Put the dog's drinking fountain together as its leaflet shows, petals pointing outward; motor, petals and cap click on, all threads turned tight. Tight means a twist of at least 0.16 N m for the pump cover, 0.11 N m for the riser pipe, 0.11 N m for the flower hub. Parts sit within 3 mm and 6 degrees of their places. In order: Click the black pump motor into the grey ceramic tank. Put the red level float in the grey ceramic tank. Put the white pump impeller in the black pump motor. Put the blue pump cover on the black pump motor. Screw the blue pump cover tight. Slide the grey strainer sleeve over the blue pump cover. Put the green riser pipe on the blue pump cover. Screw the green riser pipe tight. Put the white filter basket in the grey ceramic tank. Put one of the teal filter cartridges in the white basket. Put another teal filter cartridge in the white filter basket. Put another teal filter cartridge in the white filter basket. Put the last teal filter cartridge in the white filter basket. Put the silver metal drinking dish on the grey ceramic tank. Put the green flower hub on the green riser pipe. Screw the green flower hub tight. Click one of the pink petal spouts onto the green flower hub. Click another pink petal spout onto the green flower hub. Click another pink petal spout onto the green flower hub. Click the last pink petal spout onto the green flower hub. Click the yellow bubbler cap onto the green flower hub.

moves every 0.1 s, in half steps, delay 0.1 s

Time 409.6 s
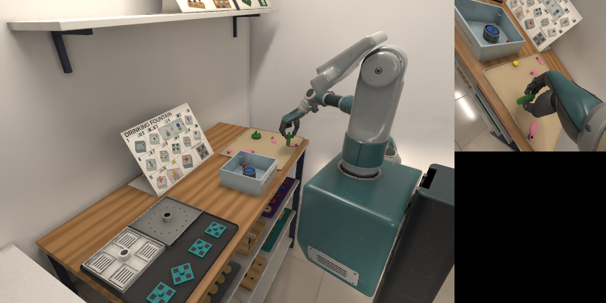C528 R567639541500600500400500503014t515533624i524561625m506561625r490542558l478541552e623584468

R459476456498464500500
R459480456498464500500
R459482458500464500500e472488511
R459484458500462500500
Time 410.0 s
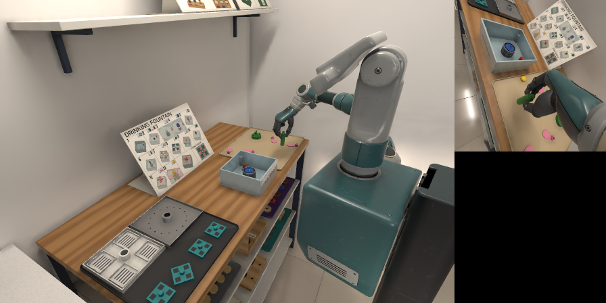C528 R558634532500600500403500477014t515533624i524561625m506561625r490542558l478541552e620583469

R459486456500462500500
R459490456498464499500
R459488458498464500500
R459490458500464500500
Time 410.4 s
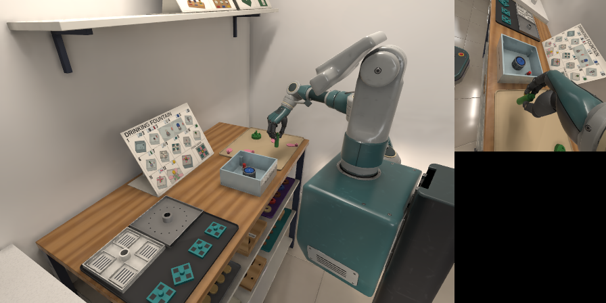C528 R549632524500600500413500451014t515533624i524561625m506561625r490542558l478541552e614581471

R461492456500464500500
R459492456500464500500e460490511
R459494458500464500500
R459494458500462500500
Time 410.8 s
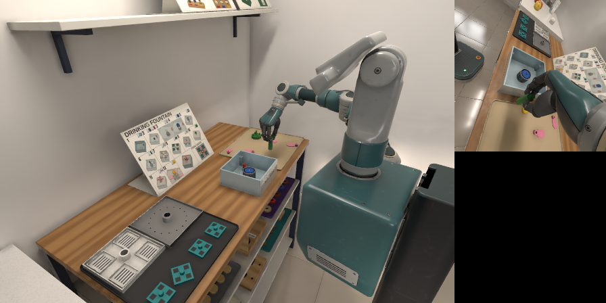C528 R541630515500600500429500430014t515533624i524561625m506561625r490542558l478541552e608580472

R461496456498462499500
R459496458498464499500
R459496458500464500500
R459498458500464500500e454496505
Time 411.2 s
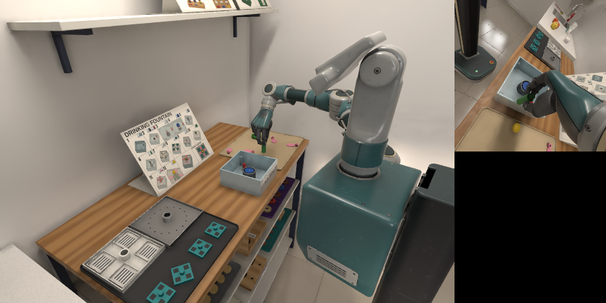C528 R532630507501600499451500413014t515533624i524561625m506561625r490542558l478541552e600579474

R459500456500464500500e451492503
R459502456500464500500
R459506458500464498500
R461514458498464499500
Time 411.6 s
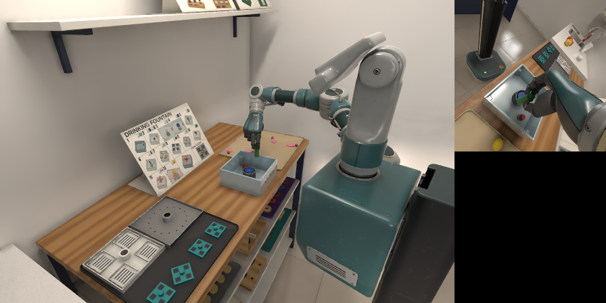C528 R524630499501600500476500403014t515533624i524561625m506561625r490542558l478541552e591577474

R462522460498466500500
R472530468500472500500
R482532477500482500500
R491522488500492500500e480508501
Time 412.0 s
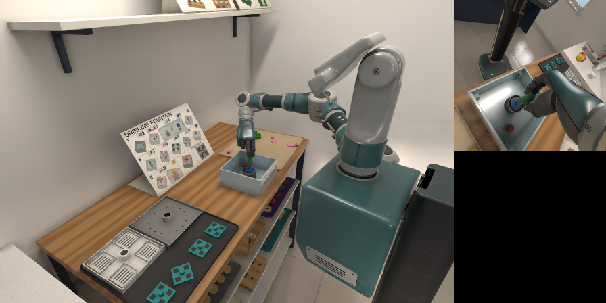C528 R517636492502600499498499400014t515533624i524561625m506561625r490542558l478541552e581579475

Re489496498
hold
hold
R501506498502500501500
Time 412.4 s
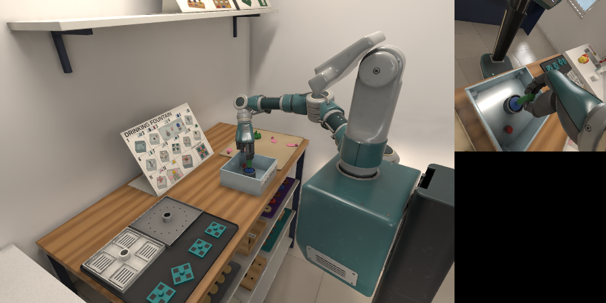C528 R516638491502600499500499400014t515533624i524561625m506561625r490542558l478541552e580579474

R501514498
R501518498
R500516498
R499510496
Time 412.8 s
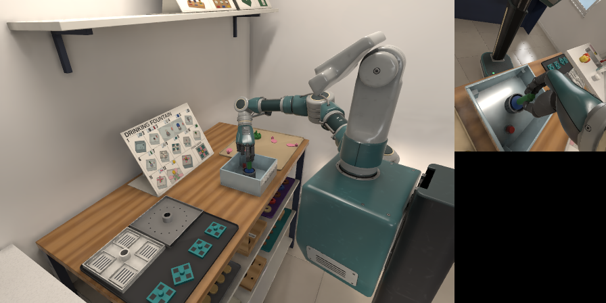C528 R516640491501600500500500400014t515533624i524561625m506561625r490542558l478541552e580580475

hold
hold
R501500496500546502500t501508497i499496499r500501500
R501500496500590502500t502515495i499493498m500494498e587504502
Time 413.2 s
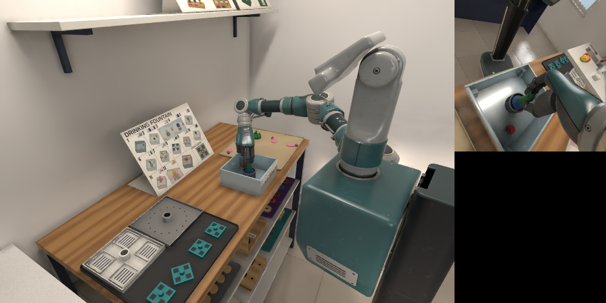C528 R516642491501600500497501400014t515532624i524561625m506561625r490542558l478541552e580581475

R505498497500610502500t502519493i499491497m500493497r500501499
R503498495500612502500l500501499e608494489
R501500496500614502500t504518494i498491497m499492497r500501498
R501498494500612502500t505518494
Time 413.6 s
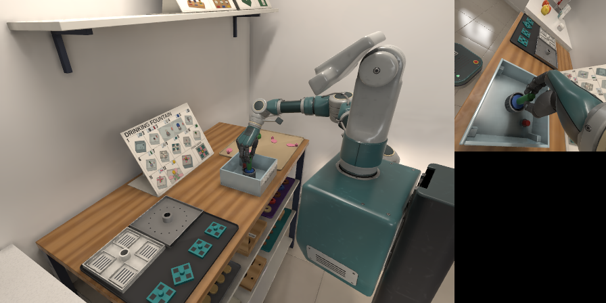C528 R516642491501600500434501425012t514534623i524561625m506560625r490543557l478541552e600581474

R501498494501600504500e571492479
R501500496500586502500
R501500496500578502500
R499500494500574500500
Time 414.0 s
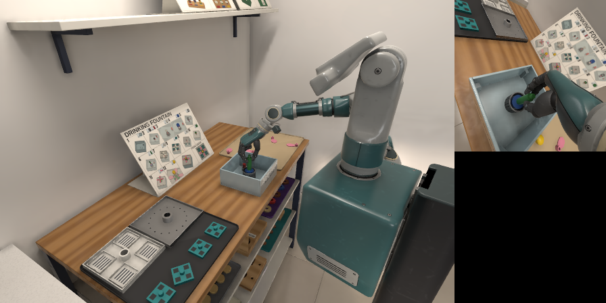C528 R516642491500600500400500495012t514534624i524561625m505559625r490543556l478542551e616579470

R499500494500572500500e515500494
R499500494500572500500e506514501
R499500494502574500500
R499500494502578500500
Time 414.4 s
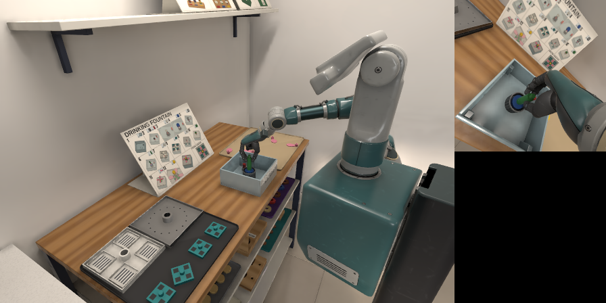C528 R516642491499600499411500546012t514534624i524561625m505560625r490543556l478542551e619579469

R499498496502584500500
R499500496500596500500
R497500497500606500500e412476518
R497498497501612498500
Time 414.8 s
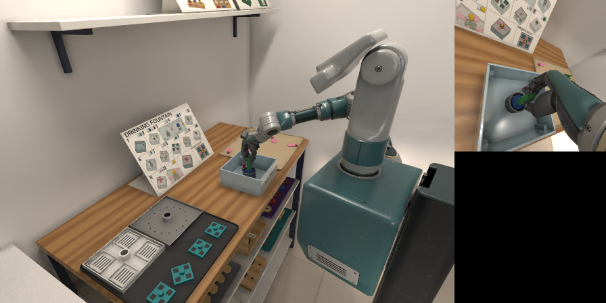C528 R516642491498600499458500591012t514534624i524561625m505560625r490543556l478542551e612578471

R497498497501614498500
R498500499501614498500e389488507
R500498498501602498500
R500498498501564498500
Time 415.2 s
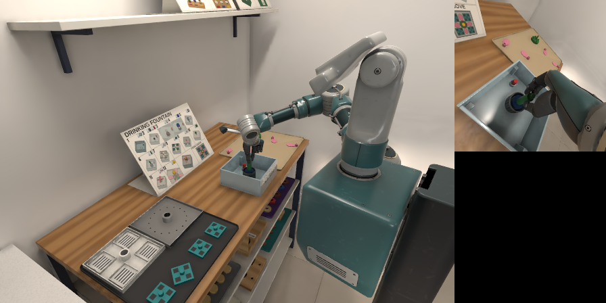C528 R516642491498600500536501593012t514534624i524561625m505560625r490543556l478542551e591573474

R500498498500524498500
Rt505518494i498489497
hold
hold
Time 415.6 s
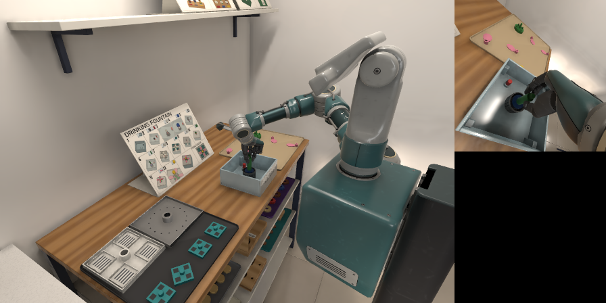C528 R516642491499600500553501585012t515534624i524561625m505559625r490543556l478542551e583574474

hold
hold
R500498500
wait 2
R500498498500504500500t503513496i499493497m500496498
R500498498500508500500t501504499i500498499m500499499
Rt500499500i500501500m500501500
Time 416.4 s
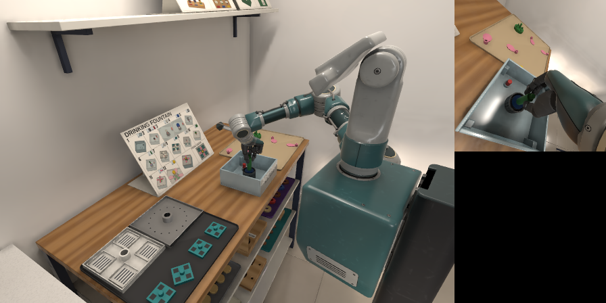C528 R516642491499600500553500585012t515533624i523561625m505559625r490543556l478542551e583574474

R500498498500494500500t500499500i500501500m500501500
R500496498500456500500t501499500i500502500m500502500
R500496498500414500500t501498500i500503500m500502500e574496499
R501496496502394500500t501495500i500505500m500505500r500499502l500499501
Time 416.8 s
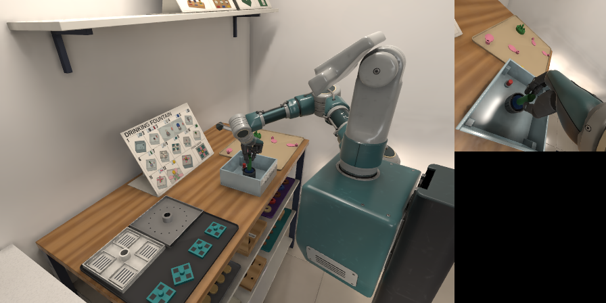C528 R516642491499600500551501586016t514531624i524562625m505561625r490543556l478542551e585574474

R503498495502390501500t500495500m501505500r500498503l501498503
R503500495500388500500t500497500r500497504l501497504e607520485
R501500496500390500500r500499506l501499505
R499498496500400502500
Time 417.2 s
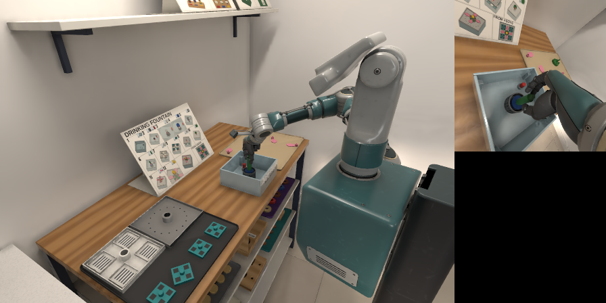C528 R516642491500600500468500595026t515526624i524567625m506567625r490541559l479540554e606576472

R501498496500410502500r500500504l500500502
R501498498499418502500l500500502
R501500498498422500500r500500502e523508493
R500498500500426500500l500500502
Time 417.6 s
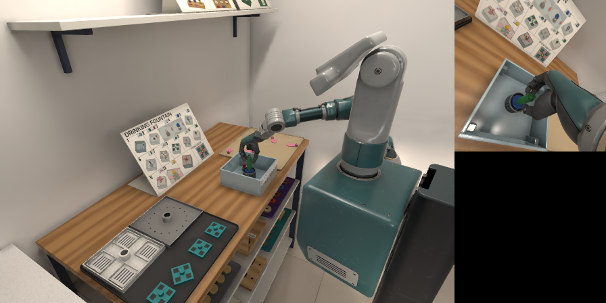C528 R516642490500600500416500554027t515526624i524567625m506567625r490540565l479539558e619580469

R500498500500426502500r500500501
R500498498499424502500e489526507
R500498498500420502500e478536511
R501500498500414500500
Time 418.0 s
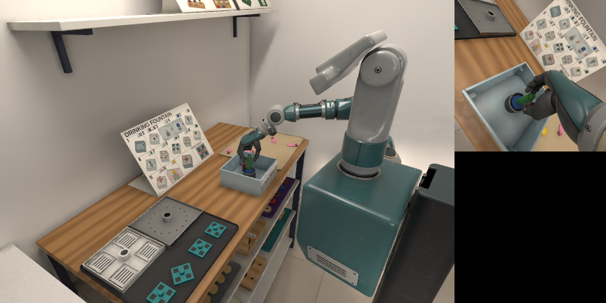C528 R516641491500600500400500502027t515526624i524567625m506567625r490540566l478539560e618582469

R501500498500404500500
R499498496500396500500t500505500i500495500m500496500
R499498496500390500500t500510500i500490500m500490500
R499498496500408500500t501504499i500498499m500498499
